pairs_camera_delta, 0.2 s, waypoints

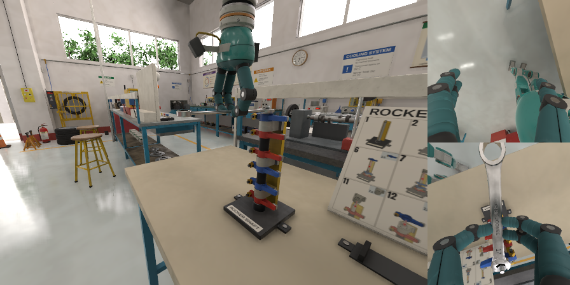R 36 -53 326, -2 95 32, -35 -31 88, 12, tips 0 -17 129, 12 12 130, -12 12 130. L -366 -85 83, -1 97 26, 100 -1 8, 126, tips 0 75 145, 12 -74 147, -12 -74 147. Base. Head 5 15. Camera 283, 0 -97 -26

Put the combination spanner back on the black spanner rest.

R: position x=-6 y=+1 z=-4 rotation rx=+0.0 ry=-0.1 rz=+0.1 grip=-12 thumb thumb_x=+0 thumb_y=+9 thumb_z=-5 index index_x=+0 index_y=-7 index_z=-4 middle middle_x=+0 middle_y=-6 middle_z=-3 | L: position x=+0 y=+0 z=+0 | base forward=+0 left=+0 turn_left=+0.0
